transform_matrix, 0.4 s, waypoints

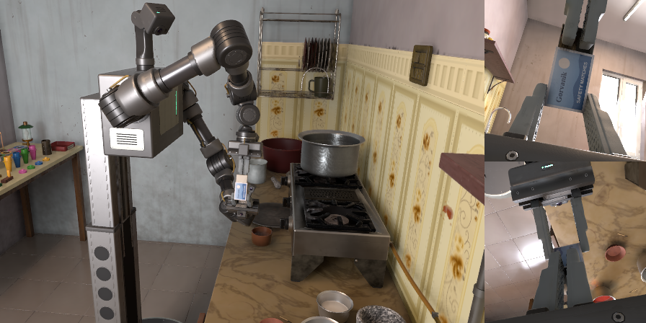R 425 -130 1157, -2 -20 -98, 100 -1 -2, 5. L 422 -155 1095, 1 -77 64, -100 1 2, 39. Base. Camera 598 -1402 1611, -13 95 -30, 99 15 2
right matrix: 0.008 1.000 -0.019 0.425 0.979 -0.012 -0.204 -0.130 -0.204 -0.017 -0.979 1.157; gripper: 0.005
left matrix: 0.018 -1.000 0.007 0.422 0.641 0.006 -0.768 -0.155 0.767 0.018 0.641 1.095; gripper: 0.039
base: 0.000 0.000 0.000

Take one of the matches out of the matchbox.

right matrix: 0.008 1.000 -0.019 0.425 0.979 -0.012 -0.204 -0.134 -0.204 -0.017 -0.979 1.157; gripper: 0.008
left matrix: 0.018 -1.000 0.007 0.423 0.641 0.006 -0.768 -0.156 0.767 0.018 0.641 1.095; gripper: 0.037
